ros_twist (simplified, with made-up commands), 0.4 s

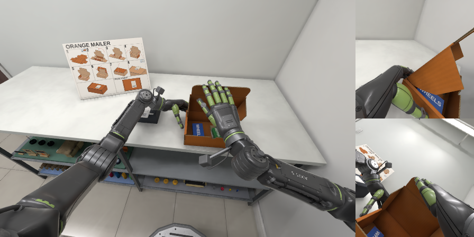R 490 -63 977, 78 18 -60, 54 28 79, 30, tips 55 104 75, 27 144 97, 4 154 101, -18 146 96, -40 123 85. L 571 12 857, -41 -70 -59, -86 51 0, 96, tips 15 13 123, 21 -107 124, 3 -108 125, -13 -108 121, -28 -105 101. Base. Head 7 46. Camera 103 9 1337, 69 8 -72, 12 -99 0

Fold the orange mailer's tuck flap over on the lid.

right_twist: {linear: {x: -0.002, y: 0.001, z: -0.008}, angular: {x: 0.00, y: -0.01, z: 0.00}}
right_gripper: {position: 0.030}
right_thumb: {thumb_x: 0.000, thumb_y: 0.000, thumb_z: 0.000}
right_index: {index_x: 0.000, index_y: 0.000, index_z: 0.000}
right_middle: {middle_x: 0.000, middle_y: 0.000, middle_z: 0.000}
right_ring: {ring_x: -0.001, ring_y: -0.007, ring_z: 0.006}
right_little: {little_x: 0.000, little_y: 0.000, little_z: 0.000}
left_twist: {linear: {x: 0.000, y: 0.000, z: 0.000}, angular: {x: 0.00, y: 0.00, z: 0.00}}
left_gripper: {position: 0.096}
left_thumb: {thumb_x: 0.000, thumb_y: 0.000, thumb_z: 0.000}
left_index: {index_x: 0.000, index_y: 0.000, index_z: 0.000}
left_middle: {middle_x: 0.000, middle_y: 0.000, middle_z: 0.000}
left_ring: {ring_x: 0.000, ring_y: 0.000, ring_z: 0.000}
left_little: {little_x: 0.000, little_y: 0.000, little_z: 0.000}
cmd_vel: {linear: {x: 0.000, y: 0.000}, angular: {z: 0.000}}
head: {pan: 0.00, tilt: 0.00}
